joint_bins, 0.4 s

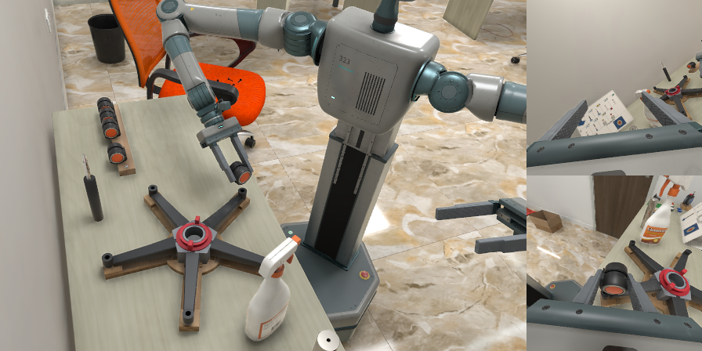R joints 73 78 -101 135 -86 24 -33, 423 -188 146, 21 76 -61, 96 -27 -1, 56. L joints 28 103 -34 115 17 30 -127, 562 405 466, 68 -73 -7, -69 -60 -41, 128. Torso joints 829. Base. Camera 1264 358 1092, -64 -35 -68, -56 82 9

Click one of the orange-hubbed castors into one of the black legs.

116 122 124 119 120 117 122 92 128 128 128 128 128 128 128 255 128 128 128 128
